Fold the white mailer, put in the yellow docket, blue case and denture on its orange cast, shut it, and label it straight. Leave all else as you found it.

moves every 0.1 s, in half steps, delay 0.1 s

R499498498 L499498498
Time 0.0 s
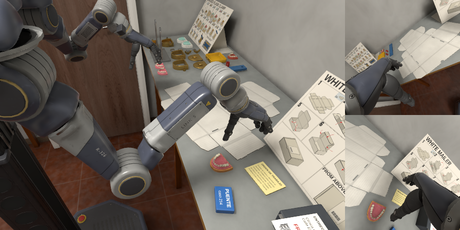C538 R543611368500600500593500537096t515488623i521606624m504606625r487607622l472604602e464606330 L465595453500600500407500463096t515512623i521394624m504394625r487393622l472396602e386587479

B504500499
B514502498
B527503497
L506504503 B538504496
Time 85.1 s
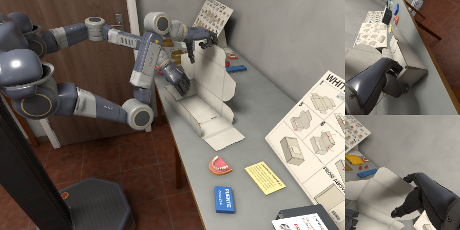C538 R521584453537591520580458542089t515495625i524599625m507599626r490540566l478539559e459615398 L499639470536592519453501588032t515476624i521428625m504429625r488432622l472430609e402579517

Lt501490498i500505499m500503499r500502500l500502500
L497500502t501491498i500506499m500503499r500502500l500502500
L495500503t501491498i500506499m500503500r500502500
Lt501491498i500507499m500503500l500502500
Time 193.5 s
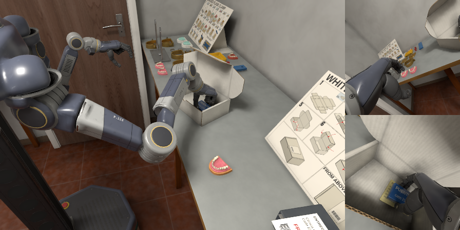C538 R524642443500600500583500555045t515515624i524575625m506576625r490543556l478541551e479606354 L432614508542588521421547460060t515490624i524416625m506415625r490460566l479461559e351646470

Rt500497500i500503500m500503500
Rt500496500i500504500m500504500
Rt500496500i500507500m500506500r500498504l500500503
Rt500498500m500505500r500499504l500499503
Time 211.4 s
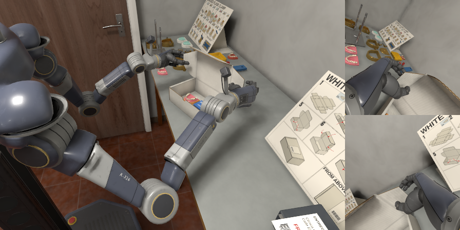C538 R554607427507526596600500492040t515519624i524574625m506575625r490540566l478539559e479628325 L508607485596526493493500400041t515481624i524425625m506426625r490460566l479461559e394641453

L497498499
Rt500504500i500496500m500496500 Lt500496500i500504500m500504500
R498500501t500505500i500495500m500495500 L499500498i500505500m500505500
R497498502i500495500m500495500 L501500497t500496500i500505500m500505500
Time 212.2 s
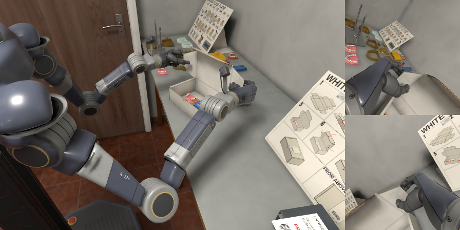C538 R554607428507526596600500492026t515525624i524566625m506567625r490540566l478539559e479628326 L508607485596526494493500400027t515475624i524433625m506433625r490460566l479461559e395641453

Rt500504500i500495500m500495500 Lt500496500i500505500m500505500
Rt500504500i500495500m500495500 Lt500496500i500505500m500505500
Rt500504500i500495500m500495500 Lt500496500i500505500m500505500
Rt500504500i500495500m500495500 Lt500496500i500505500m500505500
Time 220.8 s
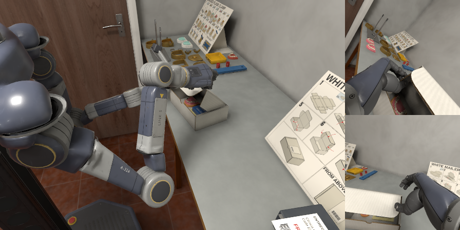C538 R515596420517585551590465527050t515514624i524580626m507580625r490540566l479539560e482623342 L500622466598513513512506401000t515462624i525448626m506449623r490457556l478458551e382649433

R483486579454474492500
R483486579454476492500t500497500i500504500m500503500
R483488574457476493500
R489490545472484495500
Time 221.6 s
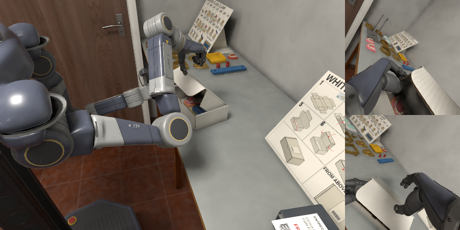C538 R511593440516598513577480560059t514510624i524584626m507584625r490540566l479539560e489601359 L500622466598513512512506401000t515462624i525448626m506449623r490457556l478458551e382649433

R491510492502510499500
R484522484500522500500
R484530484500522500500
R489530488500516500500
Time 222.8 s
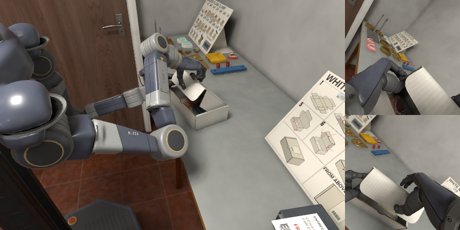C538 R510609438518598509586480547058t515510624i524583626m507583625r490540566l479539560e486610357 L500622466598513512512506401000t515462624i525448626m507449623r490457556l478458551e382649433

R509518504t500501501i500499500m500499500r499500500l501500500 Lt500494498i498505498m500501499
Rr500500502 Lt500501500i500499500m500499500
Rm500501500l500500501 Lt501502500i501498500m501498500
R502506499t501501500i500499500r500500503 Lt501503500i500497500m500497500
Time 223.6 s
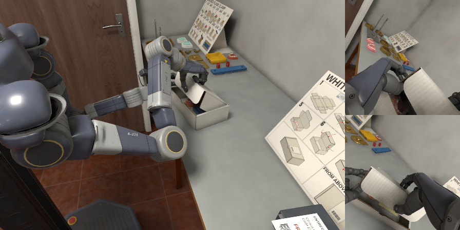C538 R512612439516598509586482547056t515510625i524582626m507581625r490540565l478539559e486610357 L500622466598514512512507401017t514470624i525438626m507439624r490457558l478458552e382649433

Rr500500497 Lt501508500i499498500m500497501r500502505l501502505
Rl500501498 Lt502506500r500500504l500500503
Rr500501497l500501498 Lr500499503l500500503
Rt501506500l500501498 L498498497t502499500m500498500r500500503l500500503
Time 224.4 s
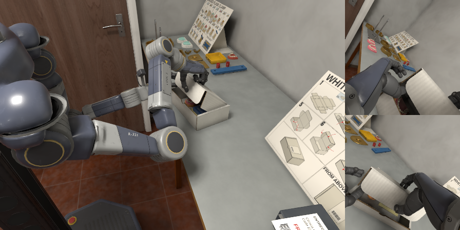C538 R513612439516598509586482547056t514510624i524582626m507581625r490542560l478541554e486611356 L496622465598514512511507401024t514474624i524435625m506434625r490460566l479461559e379650430

Rt501506500i500498500m499498500 L441492485t501493498i500502499m500502499
L436486497t499505501i500495501m500495501r500500501l500500501
Rr500500499l500501499 L435480514t499513503i501491502m500491502r500500502l500500502
Rt501504500m500497500 L434476529t499512503
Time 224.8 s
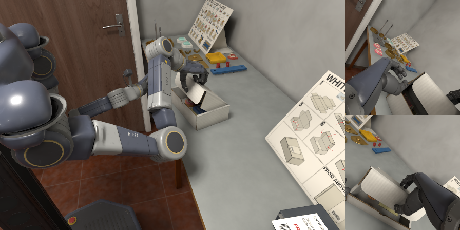C538 R513612439516598509586482548055t515511625i524582626m506581625r490541561l479540555e486611356 L482619463598514512511507401015t516466622i523437624m506436624r490460564l479461558e365649416

Rt501503500 L431474544m500496501r500500502
Rm500498500 L435474551l500500501
Ri499499500 L457482534i500499500
Rt501502500r500500501l500499501 L484492512
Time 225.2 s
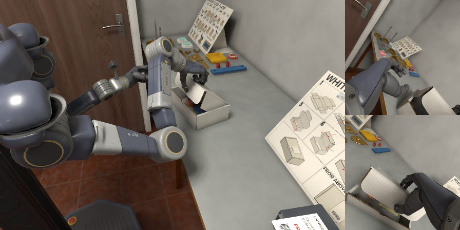C538 R513612439516598509586482548056t515510625i524582626m506581625r490541560l479541554e486611356 L468614473598514512512507401030t515475625i524431625m506431625r490460566l479461560e360647407

hold
Rt501503500
Rt501504500i500498500
Rt501505500 L499500498
Rr500500499
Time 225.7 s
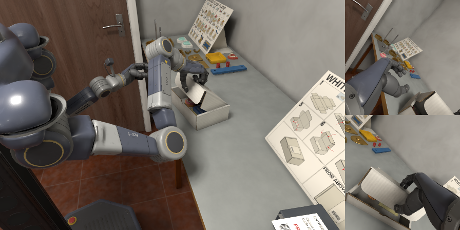C538 R513612439516598509586482548056t514510624i523582626m506581625r490541561l478540555e486611356 L468613473598514512511507401030t515476625i524431625m506431625r490460566l479461560e360647407

Rl501501499 L501500497
Rt501504500
hold
hold
R494510497506500487500t500506500m500497500l500500501
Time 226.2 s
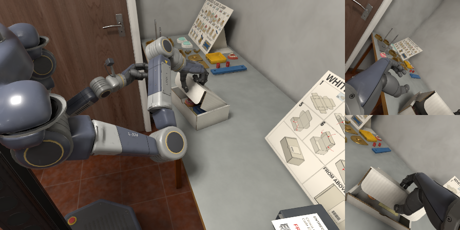C538 R513612439516598509586482548056t515510624i523582626m506581625r490541560l479541554e486611356 L468613473598514512511507401030t515476625i524431625m506431625r490460566l479461560e360647407

R489518493513500474500t500507500i500497500r500500501
R485520490515498470500t501508500i500496500m500496500l500499501
R485520490515498470500i500495499m500495499
R482520489515500473500i500495499m500495499
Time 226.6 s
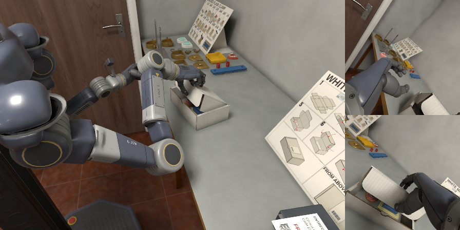C538 R511616438535592519580460545050t515514625i524580625m506579625r490541561l479540555e482620349 L468613473598514512511507401030t515476625i524431625m506431625r490460566l479461560e360647407

R481520490513500479500t500506499i500495499m500495499e481534467 L499498498501502502500
R481518490510500485500 L497496499514508513500
R481518490507500489500 L497494499528516525500i500501500
R482518492504500491500m500495499 L498492501534522531500
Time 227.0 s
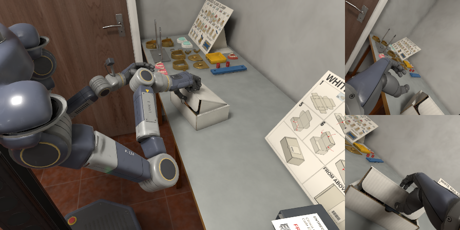C538 R508620436546585526574447541047t515516624i524578625m506578625r490541561l479540555e478627343 L468613473597522508504518402030t515476625i524431625m506431625r490460566l479461560e360647409

R485518495 L498492501535522533500t500499500m500501500
R487510498496500509500 L500492500535522533500
R484504500490500522500t500502500m500496499 L500494500536522535500
R483502503485498527500t500499500i500500501m500499500 L501492497537524532500
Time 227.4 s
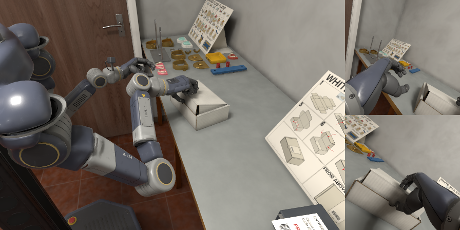C538 R505622436541588524577452543042t515519624i524576625m506577624r490541561l479540555e477627344 L468613473589545501481540411028t515475625i524432625m506432625r490460566l479461560e365649414

R483502503484498525500t500498500i500502500m500501500 L501492497537524532500
R485506502486500524500t500496500i500503500m500503501 L501492497537522532500
R488510500489500520500t500499500i500500499m500499500 L501494497535522533500
R491516496491500517500t500498500i500501500m501500500 L501494497535522533500
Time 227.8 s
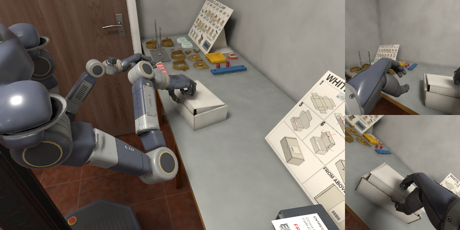C538 R502624436525596514583471547048t515516624i524578625m506581625r490541561l479540555e479624350 L468612473576565501454554429028t515475625i524432625m506432625r490460566l479461560e374650421

R491518496494500513500t500497500i500503500m500501500 L501494497535522533500t500498500i500501500
R495520496496500509500e502498499 L501494497535522533500t500499500m500501500
R499518498497500506500 L501494497535522533500t500499500m501500500
R499512498 L501494495535522533500m500501500
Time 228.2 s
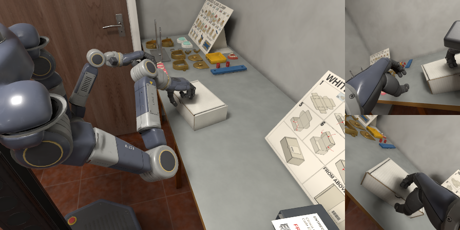C538 R500627435519598511585478548053t515514624i524581625m506583625r490541561l479540555e479623350 L468612473560579508433556450026t515474625i524432625m506432625r490460566l479461560e382650428

R499500498500500500500 L501496495533522529500
R499478498 L501496497520514519500
R500452496i500498500m500496500r500499505l500499504
R500440477503500494500t501504501i500498501m500499500
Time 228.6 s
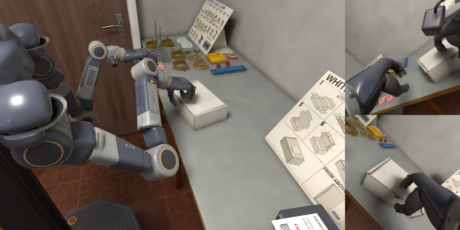C538 R501625435518598510585479548053t515513624i524581625m506582625r490541561l479540556e479623351 L468611472547587517419550470026t515474625i524433625m506433625r490460566l479461560e391647436

R500444456506500487500i500496501m500496500
R506458430511500482500t500501500i500499500m500499500
R507472411512498477500t500506499i500496499m500496499r499500499l501501499e491534415
R507480404515498473500t500504500i500495500m500495500r499500500l501500500e477544400
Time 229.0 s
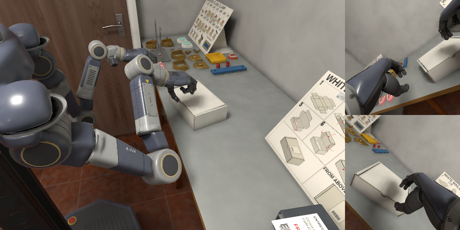C538 R502614421531594517581465547045t515517624i524577625m506578625r490540566l479539559e480624341 L467611473547587517419550470026t515474625i524433625m506433625r490460566l479461560e391647436

R507482404516498475500t500507500i500492500m500492500e458550399
R507482404514498476500t500503500i500496500r500500501l500500501e439552401
R507480411514500476500t500503500i500496500m500496500e425550409
R503488445509500483500t500503500i500496500m500496500 L497500499
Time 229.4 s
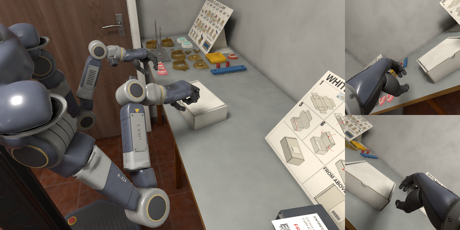C538 R505609401547583528572445542032t515523624i524571625m506570625r490540566l479539560e468636319 L468611472547587517419550470026t515474625i524433625m506433625r490460566l479461560e391647437

R499496482t500501500i500501500m501500500
Rt500507498i500497499m500497499r500500499l500500499
Rt500502500i500499500m500499500r500500499
Rt500508498i499495499m500496499r500500498l500500498
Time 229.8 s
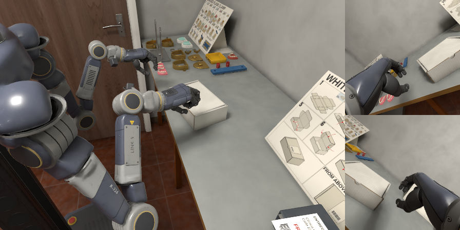C538 R505609399550582529570442542025t515528623i524568625m506568624r490540566l478539559e465637317 L467611472547587517419550470026t515474625i524433625m506433625r490460566l479461560e391647437

R498498497t501513497i499493499m500493498r500500497l501500497
Rt500500501i500501500m500500501r500500501l501500501
Rt499492502i501503501 L497498499
Rl500500502 L497498499
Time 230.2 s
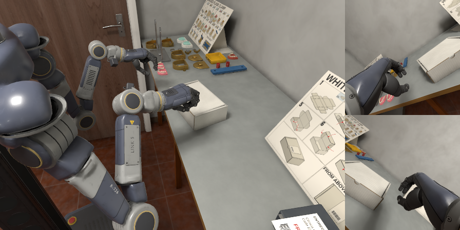C538 R505609399550582529570442542020t515531624i523566625m506566625r490540565l479539559e465637317 L467611472547587517419550470026t515474625i524433625m506433625r490460566l479461560e391647437

hold
Rm500501500 L499498498
hold
R508488482
R526468446500502500500
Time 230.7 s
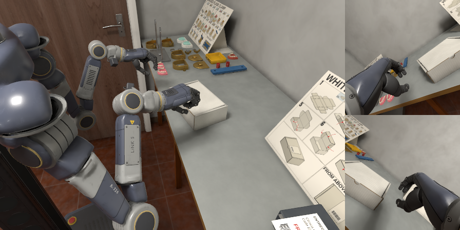C538 R505609399550582529570442542026t515526624i524567625m506567625r490540566l479539559e465637317 L467611472547587517419550470026t515474625i524433625m506433625r490460566l479461560e391647437

R538452421
R541448414e509476447
R542450416501502497500e509472444
R542448416e506472446
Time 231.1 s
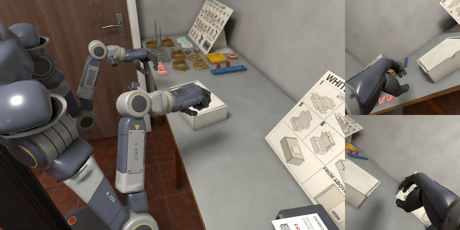C538 R513600385550582529571443541026t515526624i524567625m506567625r490540566l479539559e467633308 L467611472547587517419550470026t515474625i524433625m506433625r490460566l479461560e391647436

R542448416e505470449
R542448416502502499500e504470451
R540450417e504470454
R540450417499502498500e503468457
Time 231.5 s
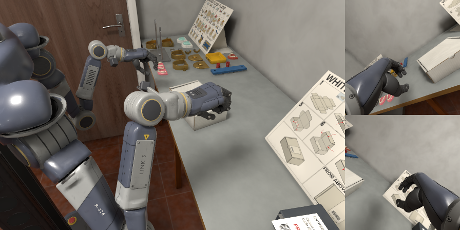C538 R523589366551581529571441540026t515526624i524567625m506567625r490540566l479539559e468627297 L467611472547587517419550470026t515474625i524433625m506433625r490460566l479461560e391647436

R539452415501502497500e499472462
R538458414501504497500e492478466
R532472408501506495500e478496473
R523494404504510491500e457522485
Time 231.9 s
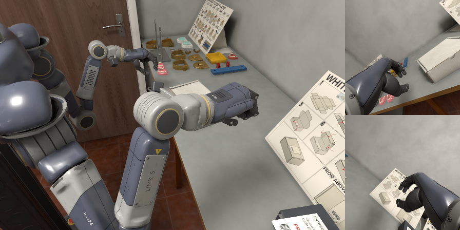C538 R532579348553580528571440538026t515526624i524567625m506567625r490540566l479539559e468621288 L468611472547587517419550470026t515474625i524433625m506433625r490460566l479461560e391647437

R512522403505516488500
R499544410503518485500
R490562418504520484500
R485572426506520483500
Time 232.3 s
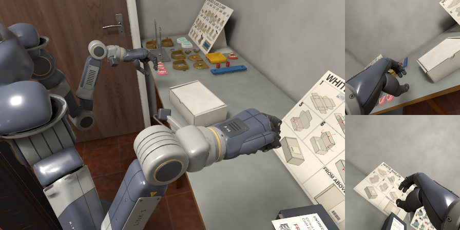C538 R536583327562574524568433530026t515526624i524567625m506567625r490540566l479539559e455630289 L468611472547587517419550470026t515474625i524433625m506433625r490460566l479461560e391647436

R481576430504520484500
R479576431504520484500
R482574432504520484500
R483572434504520484500e451526604
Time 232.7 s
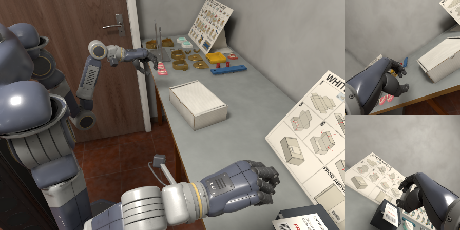C538 R533599310574565517563424516026t515526624i524567625m506567625r490540566l479539559e434646308 L467611472547587517419550470026t515474625i524433625m506433625r490460566l479461560e391647437

R486556448503516489500e471514579
R491532473501508495500
R496510489
R498502497
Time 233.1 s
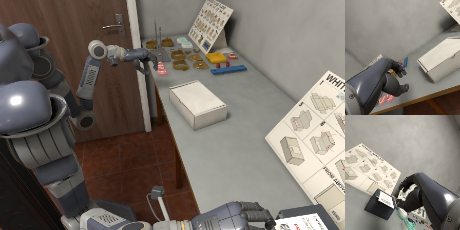C538 R531611299581557510557418507026t515526624i524567625m506567625r490540566l479539559e426650325 L468611472547587517419550470026t515474625i524433625m506433625r490460566l479461560e391647437

hold
hold
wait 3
R497498502
hold
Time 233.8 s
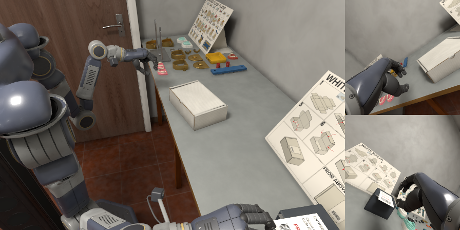C538 R531611299581557510557418507026t515526624i524567625m506567625r490540566l479539559e426650325 L467611472547587517419550470026t515474625i524433625m506433625r490460566l479461560e391647437

hold
R497498499
hold
R500502500
R513518502
R526536506
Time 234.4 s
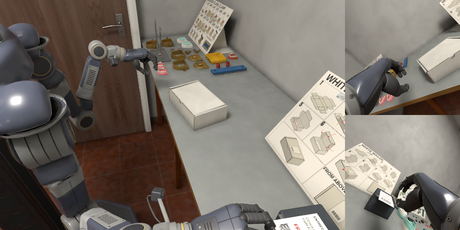C538 R532611299581557510557418507026t515526624i524567625m506567625r490540566l479539559e426650325 L467611472547587517419550470026t515474625i524433625m506433625r490460566l479461560e391647437

R531546505
R531548505
R532544507
R532540507
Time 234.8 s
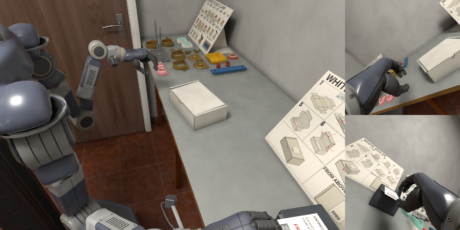C538 R540623301581557510557418507026t515526624i524567625m506567625r490540566l479539559e425650326 L468611472547587517419550470026t515474625i524433625m506433625r490460566l479461560e391647437

R531528505
R532518503
R533510504
R530506504
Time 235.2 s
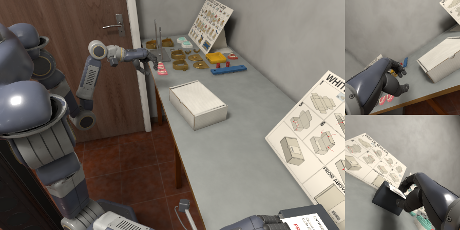C538 R547627302581557510557418507026t515526624i524567625m506567625r490540566l479539559e427650324 L467611472547587517419550470026t515474625i524433625m506433625r490460566l479461560e391647437

R517502502
hold
hold
Rt500504500i500497500m500496500
Rt500505500i500496500m500495500
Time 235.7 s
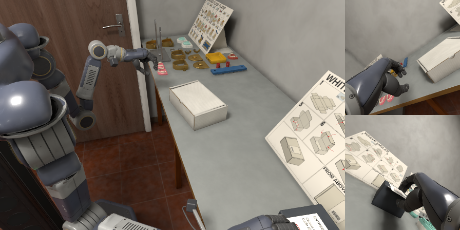C538 R550628302581557510557418507026t515526624i524567625m506567625r490540566l479539559e429649321 L467611472547587517419550470026t515474625i524433625m506433625r490460566l479461560e391647437

Ri500496500m500495500
Rt500504500i500496500m500495500
Rt500504500i500496500m500495500
Rt500504500i500496500m500495500
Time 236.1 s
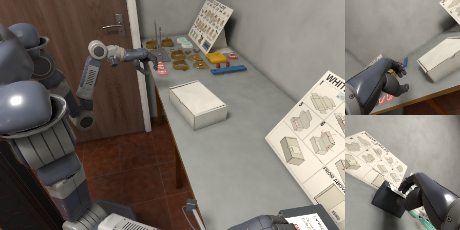C538 R550628302581557510557418507015t515531624i524562625m506561625r490540566l479539559e429649322 L468611472547587517419550470026t515474625i524433625m506433625r490460566l479461560e391647437

Rt500504500i500496500m500495500
Rt500504500i500496500m500495500
Rt500504500i500495500m500494500
Rt500505500i500495500m500499499
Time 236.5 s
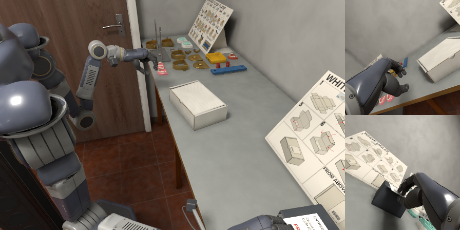C538 R550628302581557510557418507005t515536624i524557625m506556626r490540566l479539559e429649322 L467611472547587517419550470026t515474625i524433625m506433625r490460566l479461560e391647437

Rt500499500i500495500
Rt500504499i499499500m500495498
Rt501510497i498497498m500493498r500500498l500500498
Rt502516495i498495497m499491497r500500497l501500497
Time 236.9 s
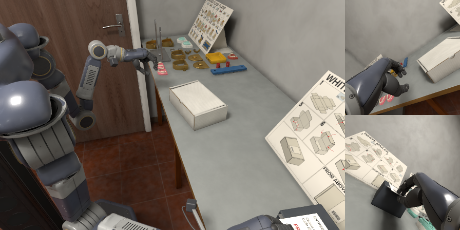C538 R550628302581557510557418507003t515536625i524554626m507555626r490540566l479539559e429649322 L467611472547587517419550470026t515474625i524433625m506433625r490460566l479461560e391647437

Rt501512496i499496498m499493497r500500497
Rm499492496r500500497l501501497
Ri499495498m499491496r500500497
Rt502511496r500500497l500500498
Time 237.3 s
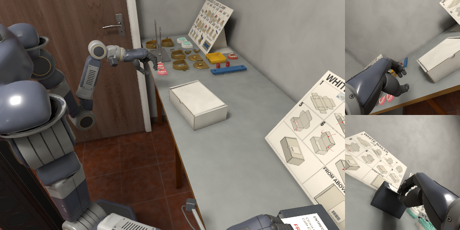C538 R550627302582557510556418507000t515539624i523553625m506555626r490540562l479540556e429649322 L467611472547587517419550470026t515474625i524433625m506433625r490460566l479461560e391647437

Rt502512496i499494498m499490496r500500497l500500498
Rl500501498
hold
Rr500501498l500501498
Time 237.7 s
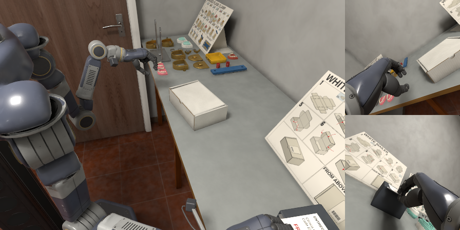C538 R550627302582557510556418507000t515539624i523553625m506554626r490541558l478541552e429649322 L467611472547587517419550470026t515474625i524433625m506433625r490460566l479461560e391647437

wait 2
R500504500m500491495r500501499l500501499
R496494500
R493482500
R488472500r499502499
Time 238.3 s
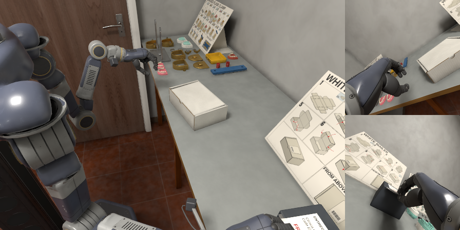C538 R550626302582557510557418507000t515540624i523553625m507554626r490542556l478542551e429649321 L468611472547587517419550470026t515474625i524433625m506433625r490460566l479461560e391647437

R484466500
R480458498
R483450498i499494497m499495498
R483446498
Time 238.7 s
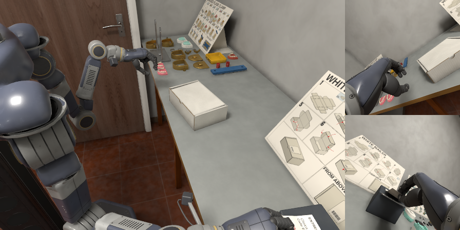C538 R547617302581557510557418507000t515541624i523552625m507552625r490543556l478542551e431649320 L467611472547587517419550470026t515474625i524433625m506433625r490460566l479461560e391647437

R481444499
R480444498
R482446497
R487466498
